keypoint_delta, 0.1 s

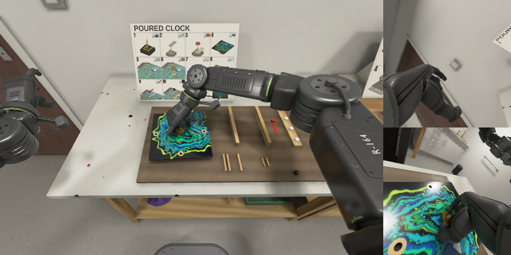R -40 457 358, 1 100 0, -82 1 -57, 12, tips 14 21 91, 14 55 91, 5 36 56, -8 34 50, -18 34 45. L -405 282 375, -28 57 77, 20 82 -54, 45, tips 13 0 102, 13 -79 103, 5 -37 62, -8 -34 55, -18 -33 51. Base. Head 0 50. Camera 497, 0 77 64, 100 0 0

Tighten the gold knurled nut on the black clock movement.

R501501500492499482505499518t500508497i501492497m500500498r500500499l500500499 L500500500500496502501504498t501499500i500500500m500500501r500500500l500500500 B500500500 E500500
